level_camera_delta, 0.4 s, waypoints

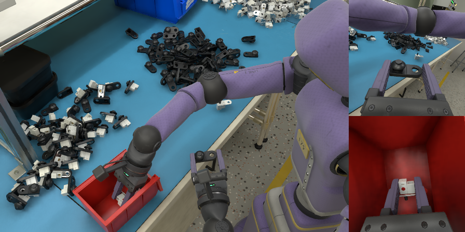R -135 761 394, -39 83 -40, -71 0 70, 24. L 72 667 453, -8 -7 99, 99 -13 7, 52. Camera 791, 0 75 66, 100 0 0

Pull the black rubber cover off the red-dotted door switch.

R501499502500500500476 L500500501500500500490
